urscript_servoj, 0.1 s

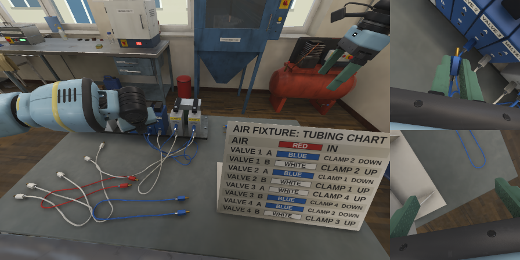R joints 133 35 -93 45 105 -104 -60, 621 -363 1190, 6 17 -98, 95 -30 0, 110. L joints 116 44 -101 109 61 -87 101, 554 256 983, 42 28 -86, 55 -84 0, 15. Torso joints 451. Base. Head 5 44. Camera 169 7 1370, 72 6 -69, 9 -100 0
servoj([2.3127, 0.6120, -1.6228, 0.7768, 1.8330, -1.8118, -1.0418]) # right
rq_move(0) # right
servoj([2.0293, 0.7633, -1.7607, 1.9002, 1.0633, -1.5168, 1.7648]) # left
rq_move(221) # left
set_torso([0.451])
set_base([0.000, 0.000, 0.0000])
set_head([0.0866, 0.7676])

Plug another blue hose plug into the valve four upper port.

servoj([2.3162, 0.6126, -1.6221, 0.7785, 1.8328, -1.8136, -1.0401]) # right
servoj([2.0213, 0.7806, -1.7569, 1.9335, 1.0396, -1.3895, 1.5481]) # left
rq_move(255) # left
set_base([0.000, 0.000, -0.0001])
set_head([0.0886, 0.7663])
